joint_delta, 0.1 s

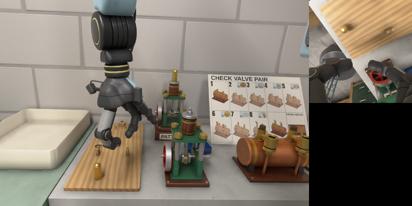R joints -72 53 -11 109 15 21 61, 347 528 127, 4 -5 -100, 98 -17 5, 31, tips 0 -28 158, 30 125 157, 0 26 160, -30 124 157. Torso joints 775. Base. Camera -63 310 376, 91 29 -29, 32 -95 4

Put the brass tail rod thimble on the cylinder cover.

R477538510462515481522499t500501500i500499501m500500500r500499500 B500500500
